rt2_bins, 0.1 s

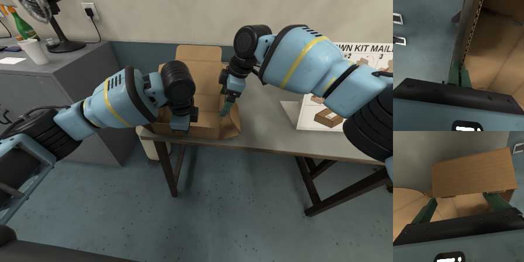R 675 -28 899, 11 22 -97, -99 -2 -12, 108. L 560 94 845, 20 0 -98, 98 0 20, 3. Base. Head 8 47. Camera 221 10 1214, 68 9 -73, 13 -99 0

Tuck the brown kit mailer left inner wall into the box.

0 127 128 127 128 128 128 18 128 128 128 128 128 128 254 128 128 128 128 128
